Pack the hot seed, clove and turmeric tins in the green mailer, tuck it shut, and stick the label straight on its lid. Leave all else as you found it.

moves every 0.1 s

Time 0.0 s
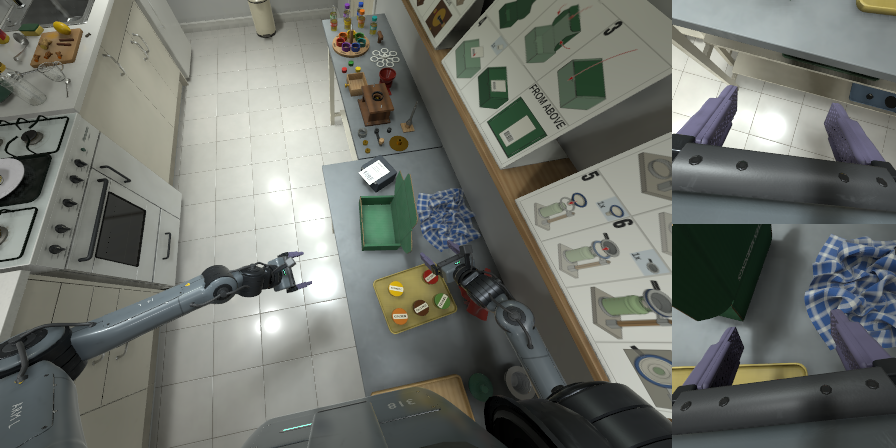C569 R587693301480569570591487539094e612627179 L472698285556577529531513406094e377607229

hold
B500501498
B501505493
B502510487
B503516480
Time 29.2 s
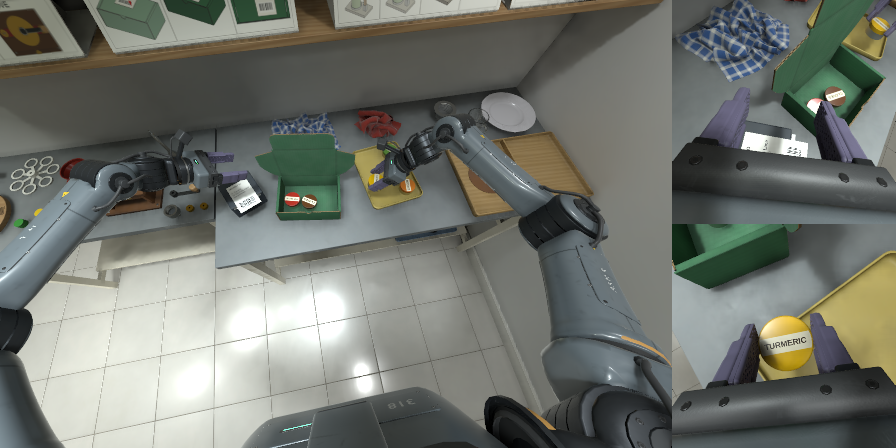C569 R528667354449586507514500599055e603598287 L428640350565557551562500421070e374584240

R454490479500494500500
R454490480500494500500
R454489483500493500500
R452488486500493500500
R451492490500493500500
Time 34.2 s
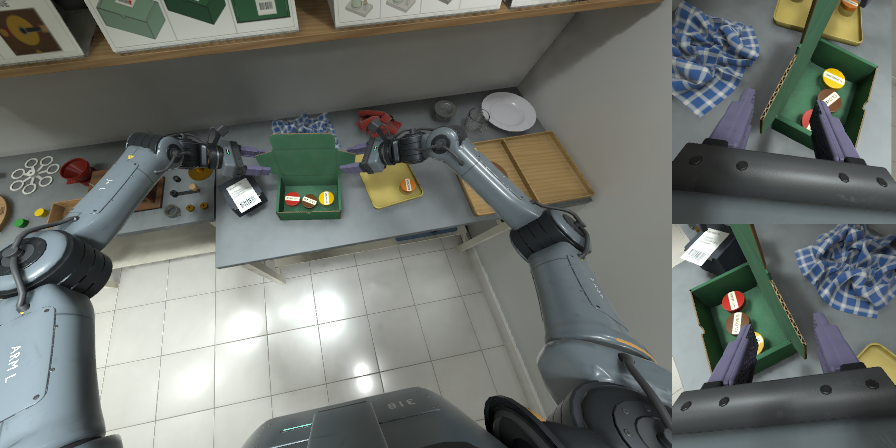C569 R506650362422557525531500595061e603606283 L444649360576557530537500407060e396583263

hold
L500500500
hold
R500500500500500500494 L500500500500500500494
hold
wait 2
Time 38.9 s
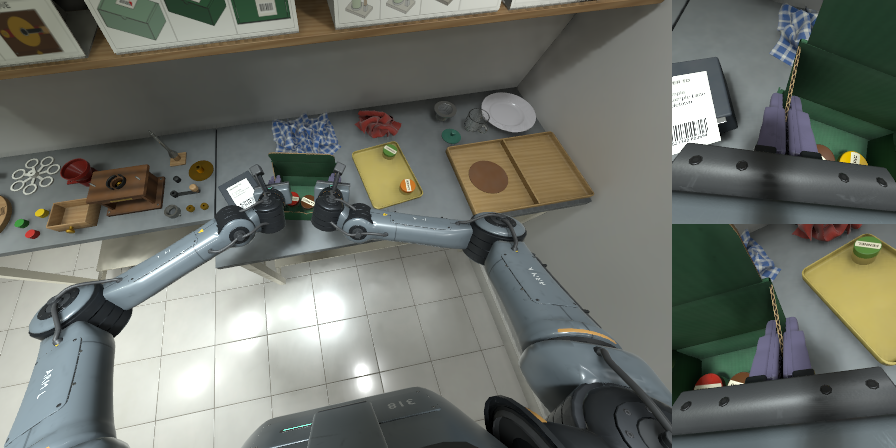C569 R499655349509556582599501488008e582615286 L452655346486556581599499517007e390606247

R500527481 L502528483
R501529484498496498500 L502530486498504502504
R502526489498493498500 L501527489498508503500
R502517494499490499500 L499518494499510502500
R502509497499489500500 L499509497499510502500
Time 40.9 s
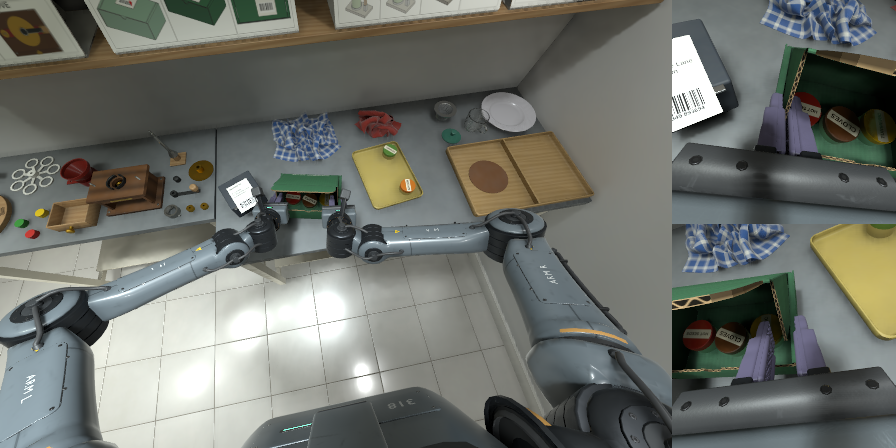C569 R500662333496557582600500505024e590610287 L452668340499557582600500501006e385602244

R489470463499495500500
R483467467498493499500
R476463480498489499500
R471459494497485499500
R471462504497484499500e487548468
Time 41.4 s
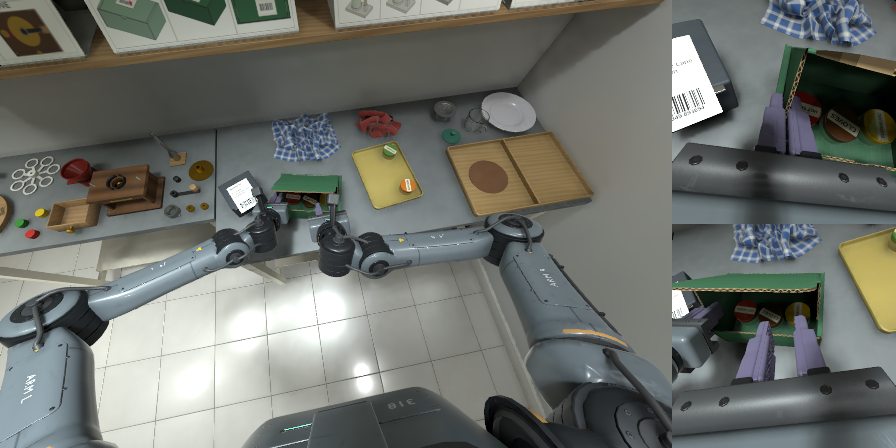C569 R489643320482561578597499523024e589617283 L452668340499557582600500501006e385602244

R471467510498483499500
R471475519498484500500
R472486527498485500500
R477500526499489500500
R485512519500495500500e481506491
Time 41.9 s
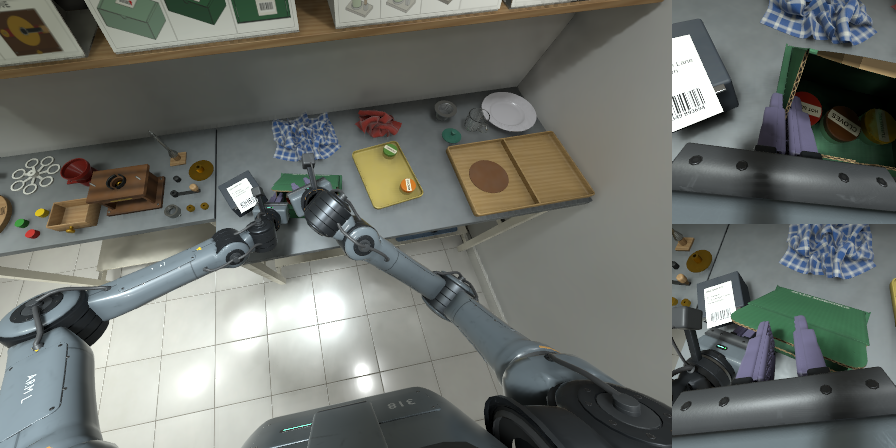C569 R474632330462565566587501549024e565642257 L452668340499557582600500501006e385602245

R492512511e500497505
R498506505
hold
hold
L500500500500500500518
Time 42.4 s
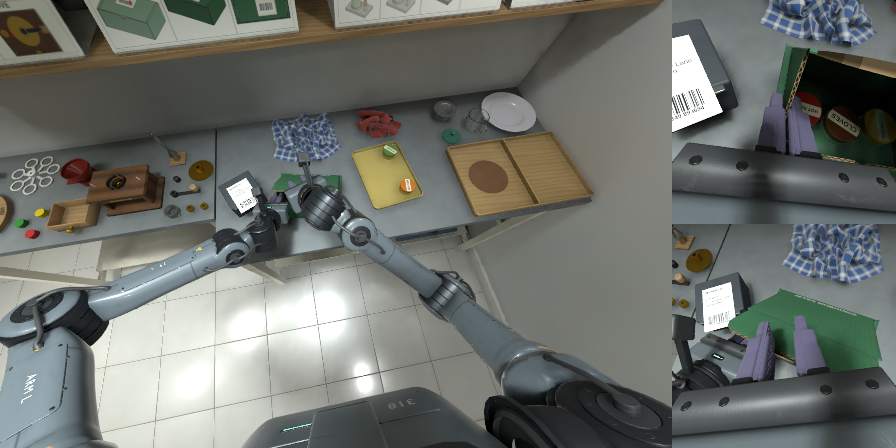C569 R472636333462564566587500550024e565642258 L452668340499557582600500501006e385602244

hold
hold
hold
L500500500
L500496494
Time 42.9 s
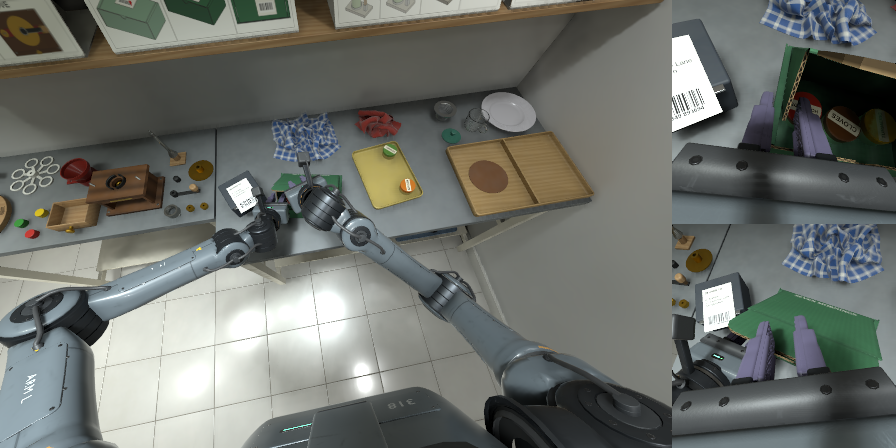C569 R472636333462564566587500550024e565642259 L452668339499557582600500501024e385602244

L500489484
L497482474
L491479469
R499505496 L482483481498503498500
R499512490 L473492504496507494500
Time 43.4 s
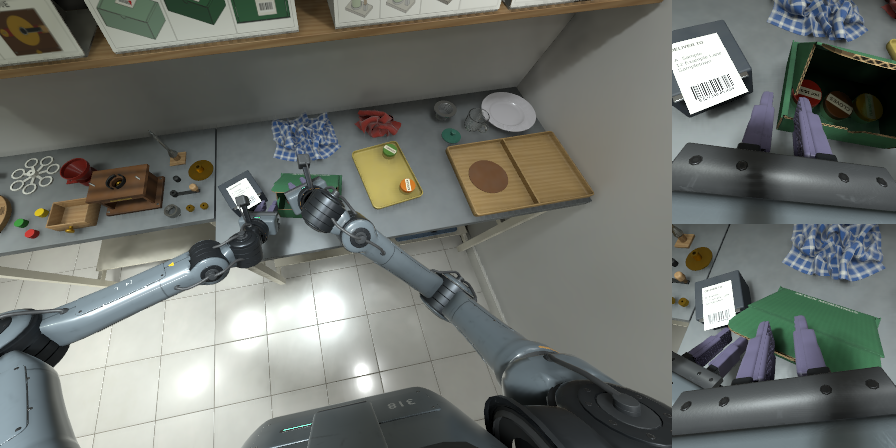C569 R472637331462564566587500550024e565641259 L446659328503559581600498498024e376597236

R499520485501501500500 L477498526494512490500
R498528481502501501500 L490501539491516486500
R500533481503500501500 L504501544489518483500
R500535483503500501500e524486516 L513501544489519482500
R500537486502500501500e514489512 L523501539490517484500
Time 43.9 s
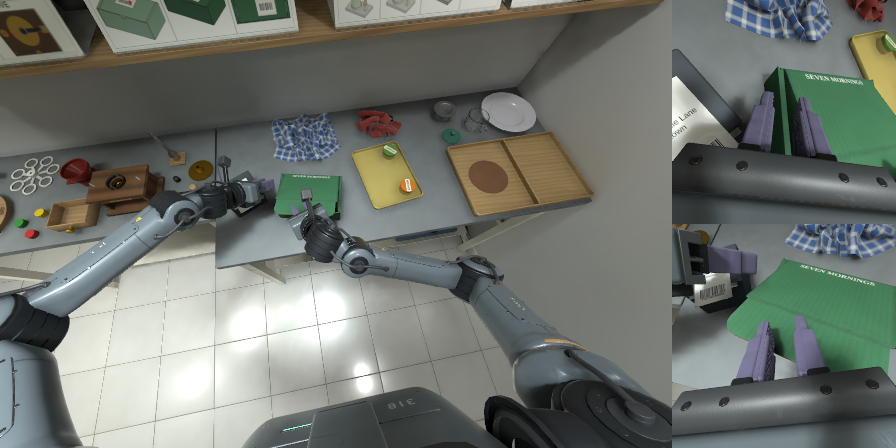C569 R472653322461560570587500549024e580635267 L445660350544564563590467471024e378593241

R500538488502500501500e508492508 L534500532491515486500
R501534492502500501500e504495505 L541501528493514488500
R501528495502500501500 L542502527494513489500
R500517498 L537502523494510490500
R500507499 L530501519495508492500
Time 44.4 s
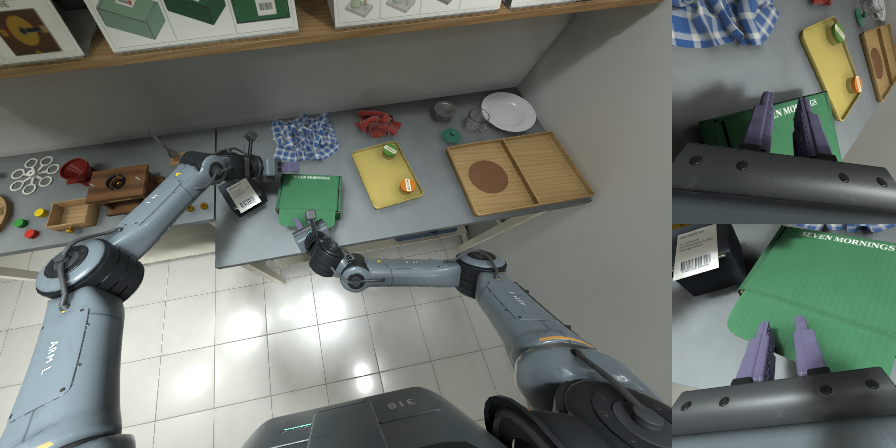C569 R472667319460557572587500549024e582632270 L466660365570559540571444457024e401594263

L518501512497505496500
L507500505499502499500
L500501500
hold
hold
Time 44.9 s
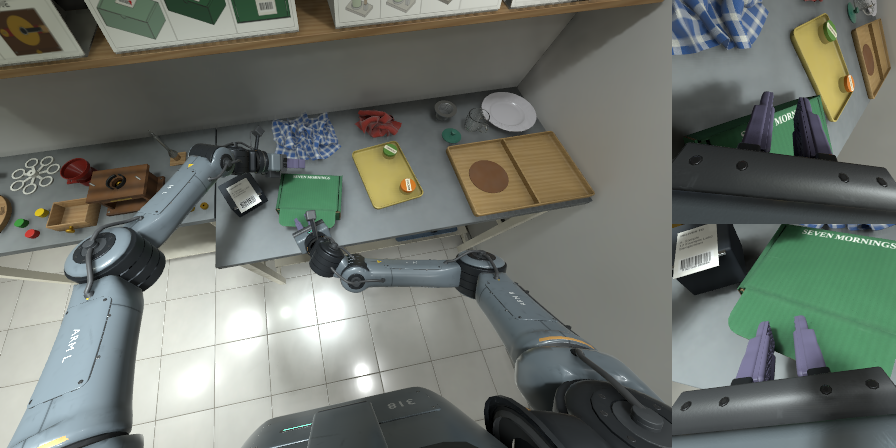C569 R472668319460557572587500549024e582632270 L470660367573558537569442456024e410593268

L499506500
L497516499
R500503500501499501500 L498522498
R500508500504498502500 L499522498
R501513502506496504500 L500515499500501500500
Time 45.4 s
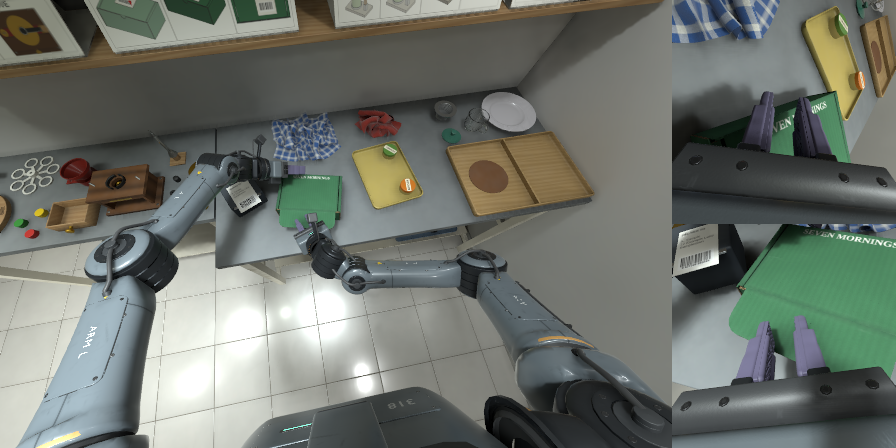C569 R472670319457553573586500551024e582632270 L469669366573557537568442456024e414597269

R501516505508494506500 L500506500
R502517506508494505500
R503515506507496504500
R503511504504498502500
R502509503500499500500
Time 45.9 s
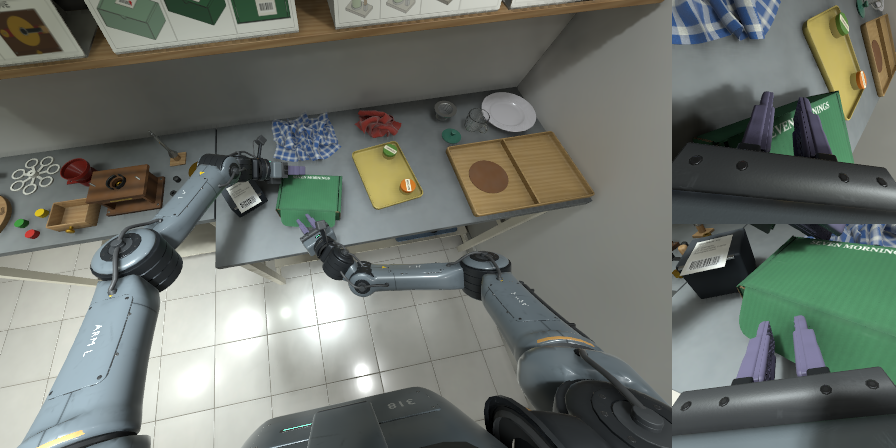C569 R472674321447539575582499558024e585632269 L469670367573557537568442455024e415597269

R502504498
R501497492
R497492483
R491491473
R481494471
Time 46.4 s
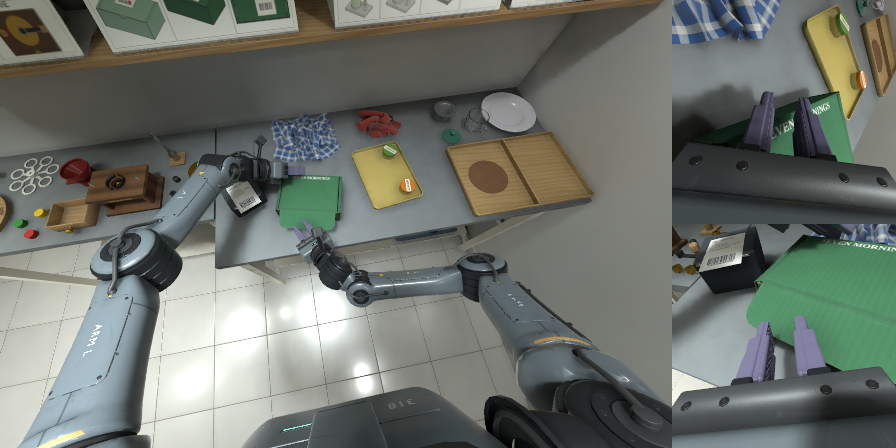C569 R469670313447541575582500558024e584633269 L469670367573558537568442455024e415597269

R475499479
R474502487
R477503493
R484502496
hold
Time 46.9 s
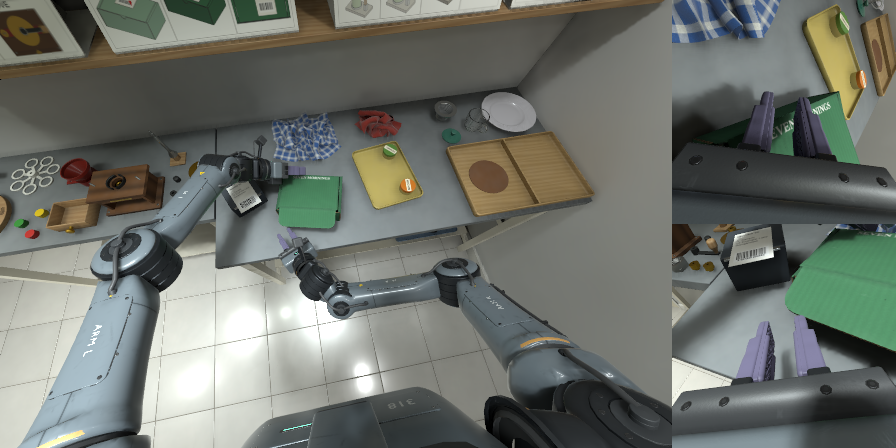C569 R458671308448541575582500558024e571636266 L469670366573558537568442455024e415597269

hold
hold
hold
R501498504
R503497508
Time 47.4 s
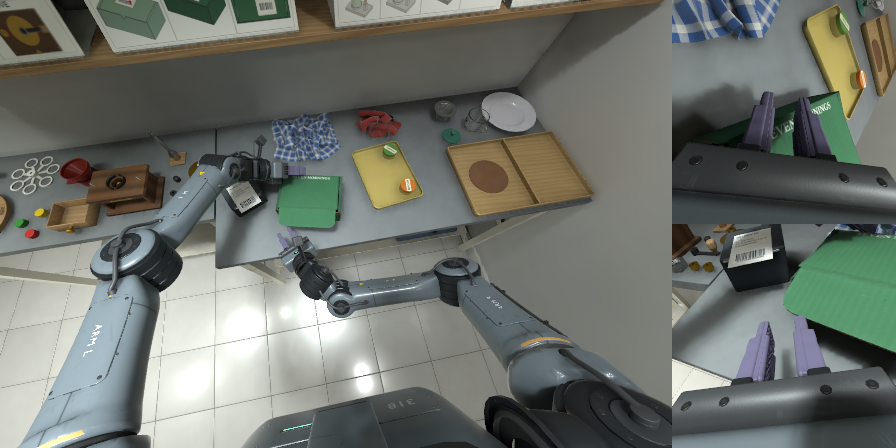C569 R458671309448541575582500558024e571636267 L469670366573558537568442455024e415597269

R503498510
R502499510
R501495509499500499500
R501488511498501498500
R501483511497501498500
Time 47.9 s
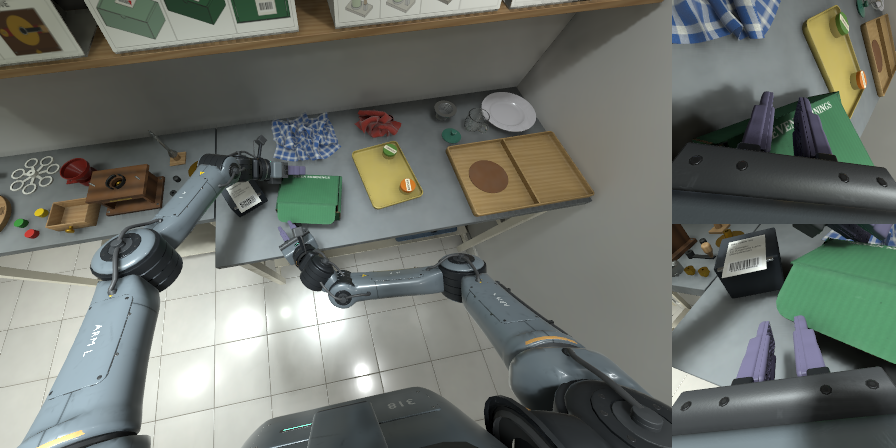C569 R459667313448544574582500557024e573634269 L469670367573557537568442455024e415597269

R500482510495500497500
R500486512492500495500
R500491515490500493500
R501498516488500491500
R502504516487500491500
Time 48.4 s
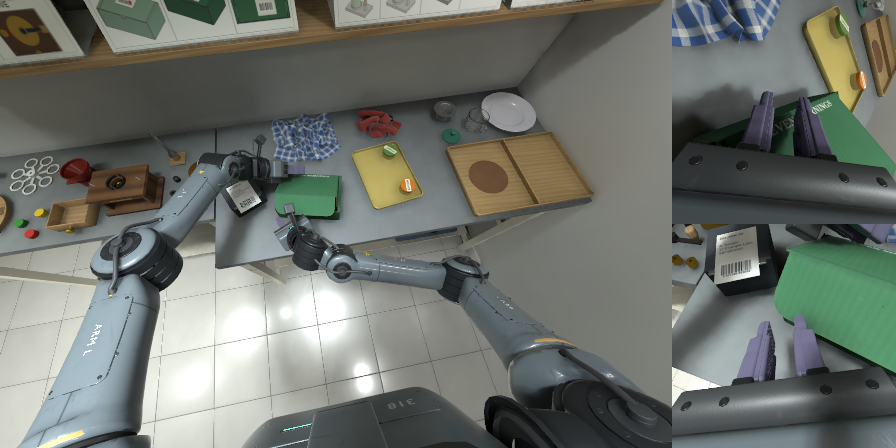C569 R459663319455563564582500558023e573636267 L469669367573558537568442455025e415597269

R505507517487501491500
R507509517487501490500
R506509515487500490500
R505507513487500491500
R503505511489500492500
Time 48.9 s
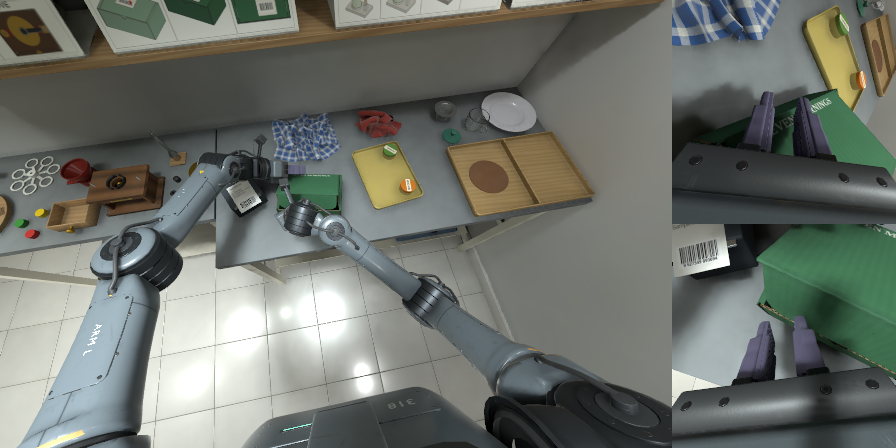C569 R461666326468583545582500558024e554643255 L469669367573558537568442455024e416597269

R502503508493500494500
R502502505496500497500
hold
hold
hold
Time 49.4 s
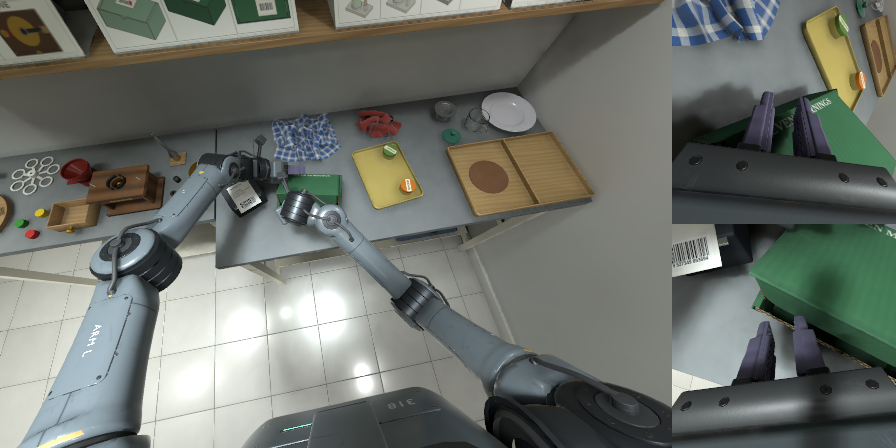C569 R461667328471587541582500558024e547642254 L469669367573557537568442455024e415597269

R502503500499499498500
R501505500498498498500
R501508498498499499500
R501510496499500499500
R501511496
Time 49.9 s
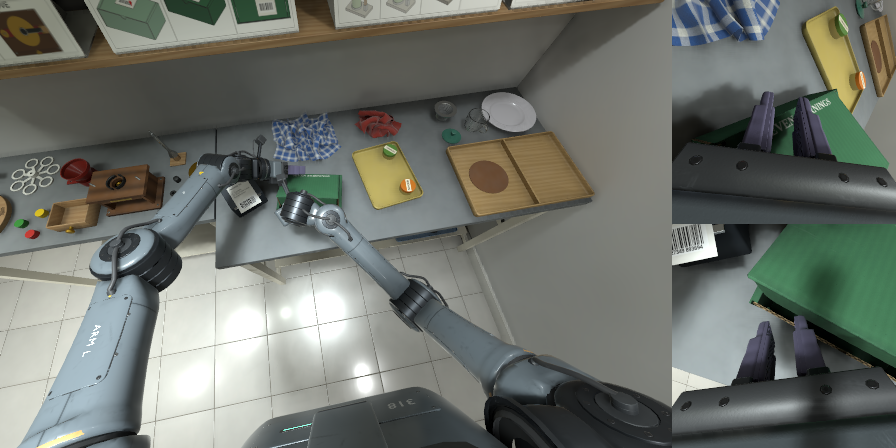C569 R461670327472588538580500560024e546642254 L469669367573557537568442455024e415597269

R501509497
hold
R501501498 L500502497
R500494492 L500493499499500500500
R500484486502500501500 L498483499499498499500
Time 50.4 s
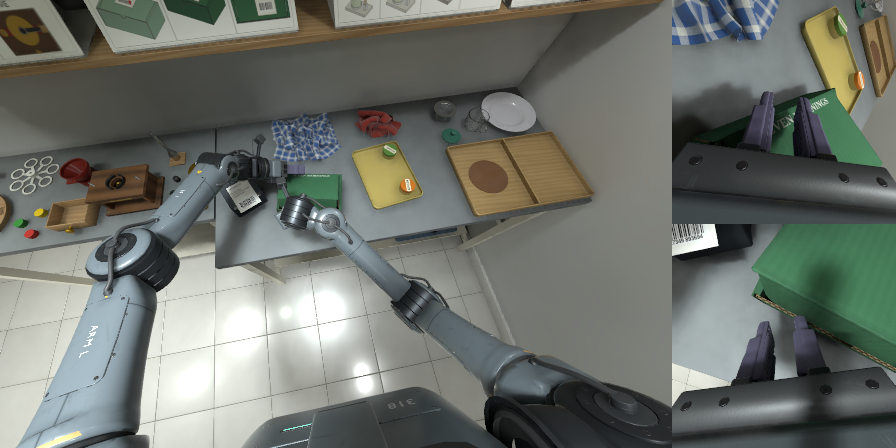C569 R462669324472588538580500559024e547642253 L469667367573557537568441456024e414597269

R498468489505499504500 L487478493500491496500
R499458497508499507500 L472480484501484493500e443518460
R506466513509499508500 L463483476501480491500
R516481530510498507500e518501505 L460485474501478490500
R524493541509498506500 L460486474502476489500
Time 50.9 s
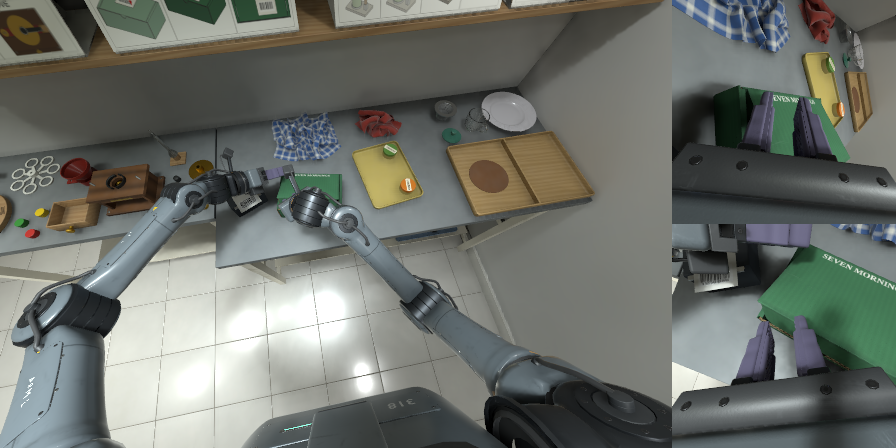C569 R466653331461577551579500562024e553643253 L452657356563547561570432479024e388604246

R525501542508499506500 L459486473502476489500
R518514527507499506500 L459487472501476489500
R510527507507500505500 L461488473502476489500
R504532495506500505500e535502495 L467491474502476489500
R503530493506500505500e527502492 L474495475502476489500
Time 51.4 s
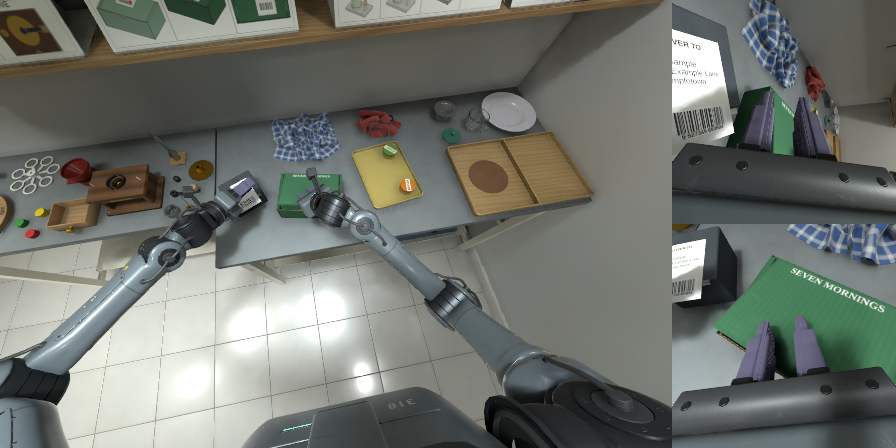C569 R473664339452565559578501562024e568644254 L431651341537535586558419508024e373607217

R501523495506500504500e519502494 L483498480502475489500
R501518497505500503500 L491502483502475489500
R500511499 L499504485502476489500
R500504500 L505507487502476489500
R501493500 L508509488502475489500e529537503
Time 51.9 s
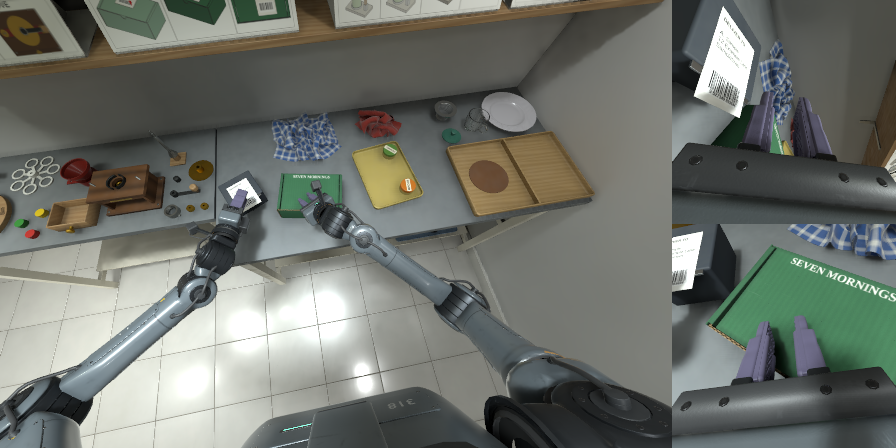C569 R473670338450560563578500562024e574644252 L429652332500528596532409526024e377617208

R504481502500499500500 L509510487501475489500
R514477512500492501500 L510510487501476490500
R527482522500484501500 L510511488501476490500
R537487527501480500500 L511510488501476490500
R540489527501478501500e519481527 L512510487502475490500e570539507
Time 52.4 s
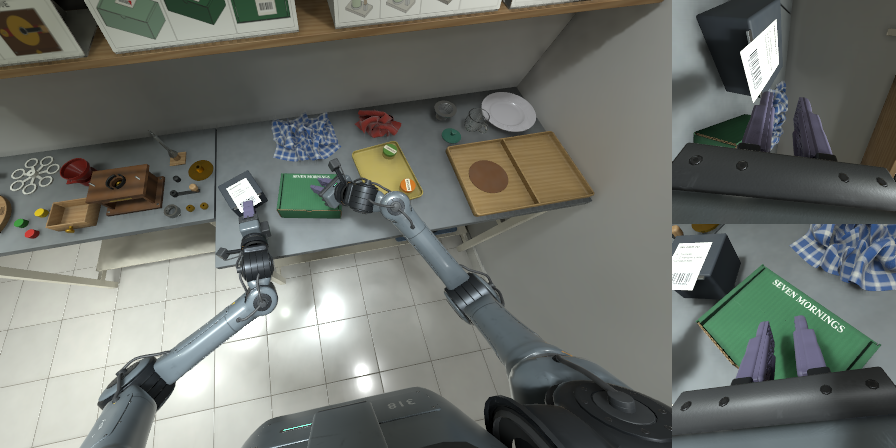C569 R485660348436558550561499579024e580641257 L433657325464530588499405532024e400638212

R535491523500480501500e516479528 L510515488501476491500e578536500
R528493517499485501500 L507520490500477491500e576527497
R516495510499491501500 L501522497500484494500e555516496
R505498504 L495521505e530507495
L493515506500498500500e512503497
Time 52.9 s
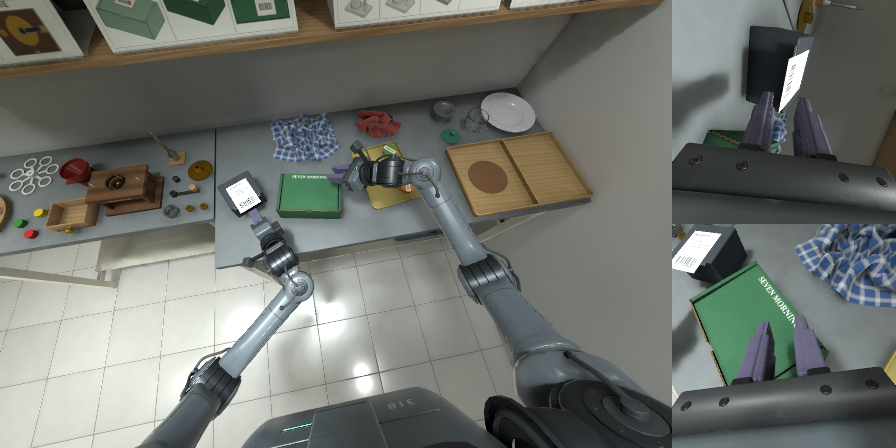C569 R496657354427557537545500589024e585633267 L434668323445535576480406528024e431650210

R498501499 L497506503e504501500
hold
hold
hold
hold
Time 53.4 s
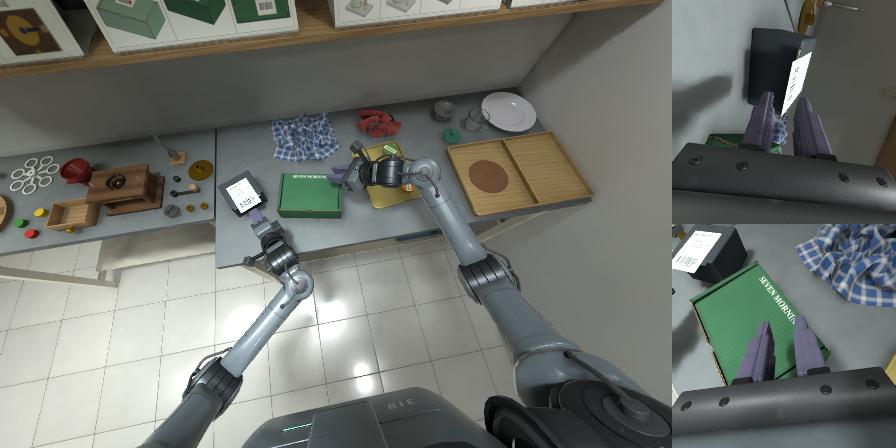C569 R496657354427557537545500589024e585633268 L434668323444535576480406528024e432650210

L495503507e504500499
L489505514e507500500
L487506517
L487504517
L489503514
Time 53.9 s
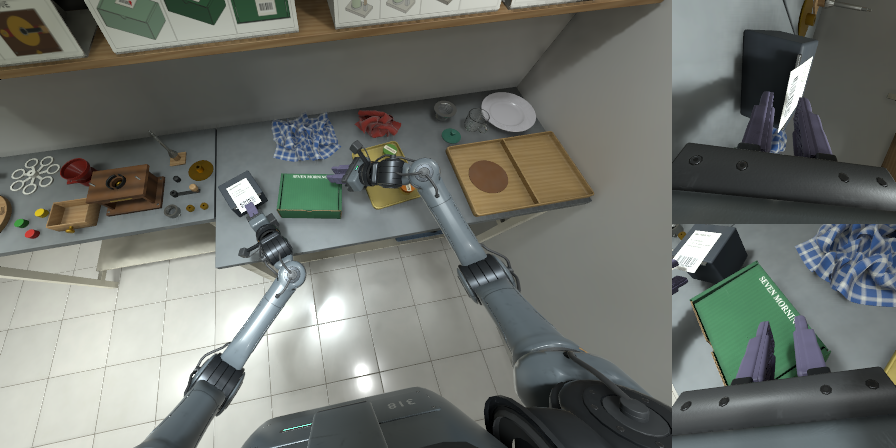C569 R496658354427557537545500589024e585633267 L428671331444534576480406528024e433650212

L492502510
L496501505
hold
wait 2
L500500500500500500495
hold
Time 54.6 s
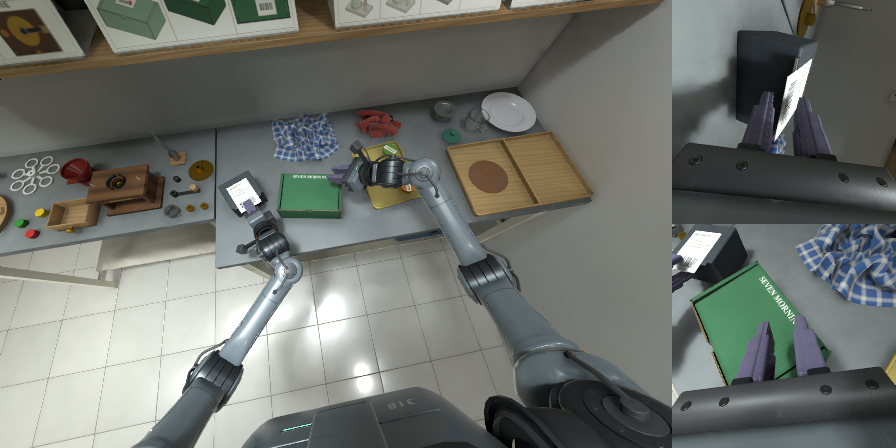C569 R496658354427557537545500589024e585633267 L426671333445535576480406528024e432649214

hold
L500500500500500500495
hold
L500500500500500500495
hold
